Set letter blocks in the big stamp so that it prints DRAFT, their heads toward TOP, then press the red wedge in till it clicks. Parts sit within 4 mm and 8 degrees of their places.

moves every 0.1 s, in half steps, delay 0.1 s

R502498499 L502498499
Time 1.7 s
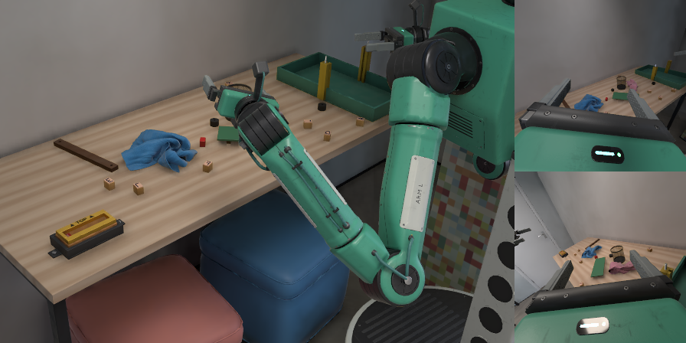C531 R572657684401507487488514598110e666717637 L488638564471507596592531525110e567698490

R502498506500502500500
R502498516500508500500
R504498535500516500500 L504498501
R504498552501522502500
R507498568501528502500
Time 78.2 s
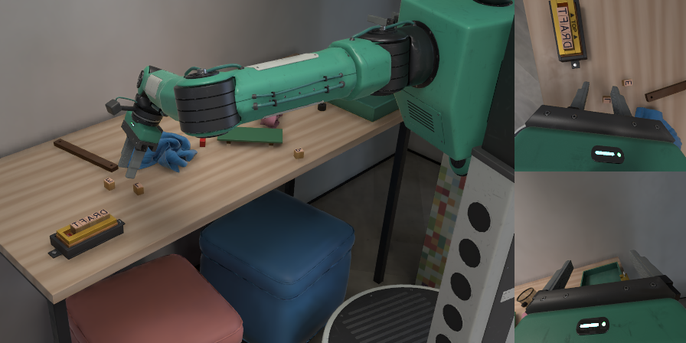C531 R594657740431507572572514568110e648715633 L429698577464592482455500589042e480618503

L553500600502520499500
L553502600500520500500
L553504600500520500500
L553504600501520502500
L555504599501522502500e466512582
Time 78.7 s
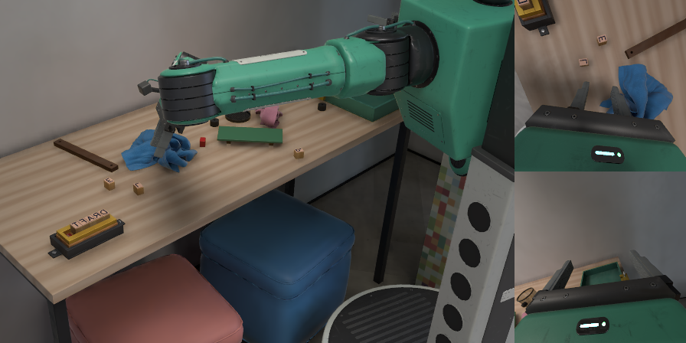C531 R594657740431507572572514568110e648715633 L442699603462592489472500596042e471621519

L555506599500522500500e470508587
L551508601500520500500
L553512600500520500500
L553514600502520499500
L549514589502520499500
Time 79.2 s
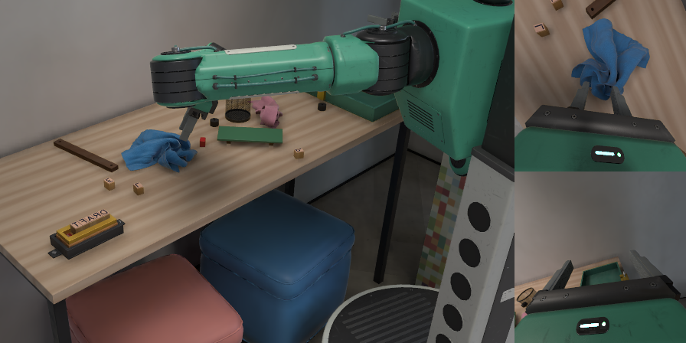C531 R594657740431507572572514568110e648715633 L456702630460592496490500600042e464625542

L541516572501516502500e494512577
L530514553501512502500e497508556
L518512532e499506539
L509510514
L506504504500502500500
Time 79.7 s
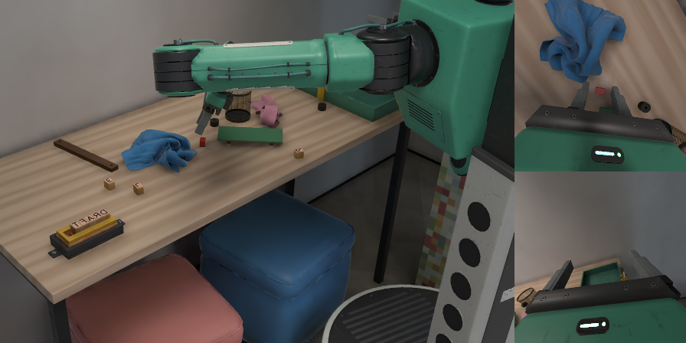C531 R594657740431507572572514568110e648715633 L464707644459591500501500600042e462627559

hold
hold
L502498499
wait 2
L504508501
L504520501
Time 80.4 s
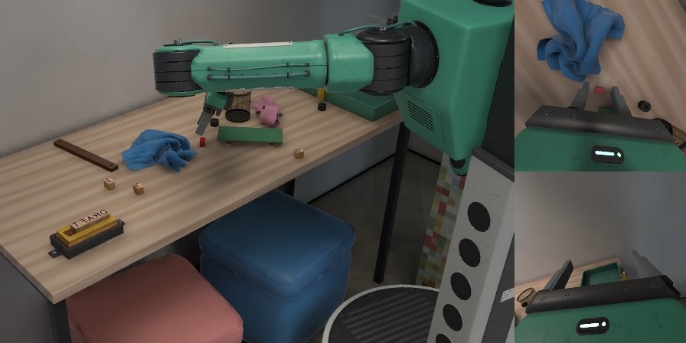C531 R594657740431507572572514568110e648715633 L464707645459591501502500600042e462628560

L504530501
L503532501
L503528501502500499500
L504518499
L504508499
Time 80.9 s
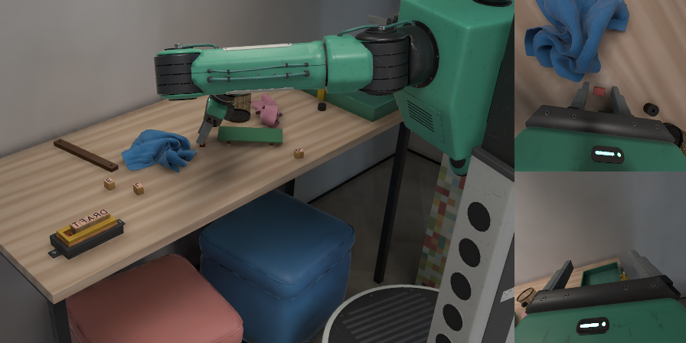C531 R594657740431507572572514568110e648715633 L465715646460592501502500600042e462631562

L502504499
hold
hold
hold
L502496499500500500460
L503496501500500500460
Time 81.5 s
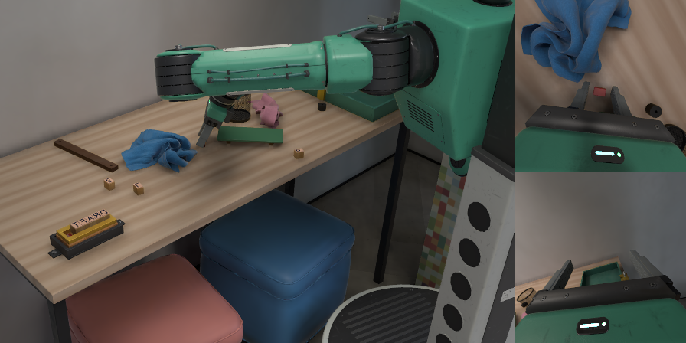C531 R594657740431507572572514568110e648715633 L465716645460592501502499600042e463631562

L503498501500500500461
hold
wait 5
L502496499
L501488497
L501474497
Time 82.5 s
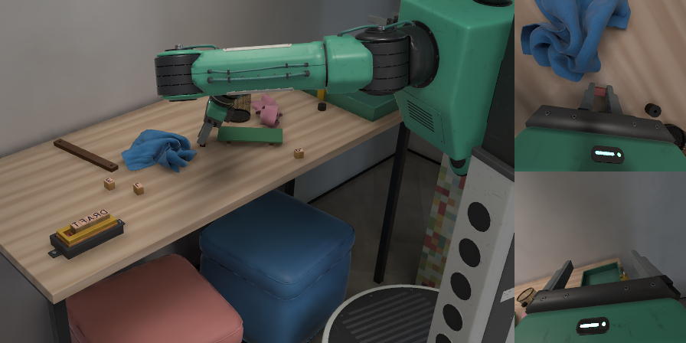C531 R594657740431507572572514568110e648715633 L465716646460592501502500600021e463631562

L498454490500496500500
L493434479500492500500
L482420462501486502500e499470456
L472420440498482501500e501466438
L464428424498482501500e506470421
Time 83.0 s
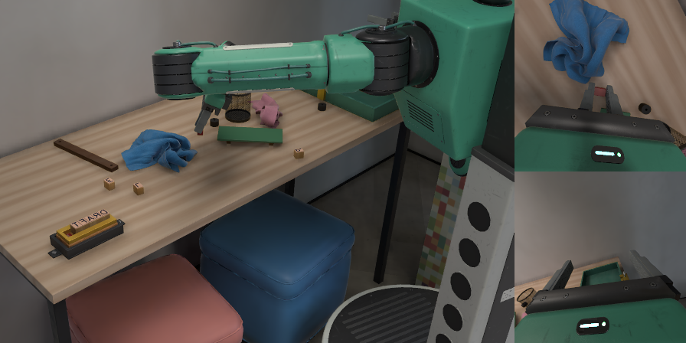C531 R594657740431507572572514568110e648715633 L463703641460592499496499600021e462627555

L458442413500482500500
L454454406500480500500
L452464402498480501500
L451472401498480501500
L451480401498480501500
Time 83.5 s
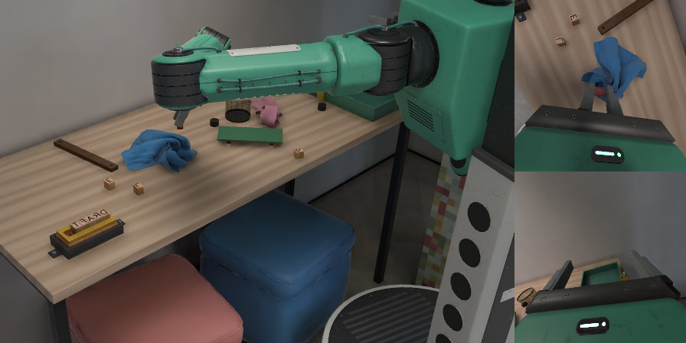C531 R594657739431507572572514568110e648715633 L451689619461592492479499598021e466621532

L451486399500480500500
L451490399501482502500
L450494397501482502500
L451496399498482501500
L451500399498480501500e537500442
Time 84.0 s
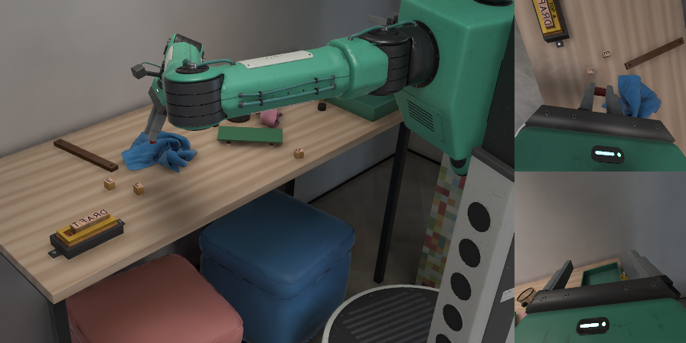C531 R594657739431507572572514568110e648715633 L437686592462592486463499593021e475619510

Re498500501 L451504399500480500500e536504447
L453508398500480500500
L453508398501482502500
L453514398499482503500
L451516401500480500500
